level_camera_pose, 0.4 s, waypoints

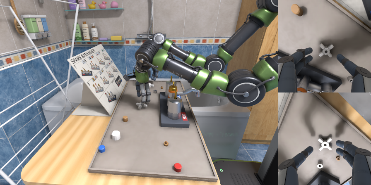R 51 346 918, 0 100 -1, 81 1 58, 60, tips 0 -39 146, 12 38 146, -12 37 146. L 4 343 664, 0 100 0, -33 0 94, 63, tips 0 41 145, 12 -40 146, -12 -39 147. Base. Camera 406, -1 43 90, 100 3 0
R513586480500600499581501558060t500500500i500500500m500500500 L501586416500600500467500594063t500500500i500500500m500500500 B500500500

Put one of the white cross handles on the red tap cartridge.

L501590416500600500467500594053t500496500i500504500m500504500
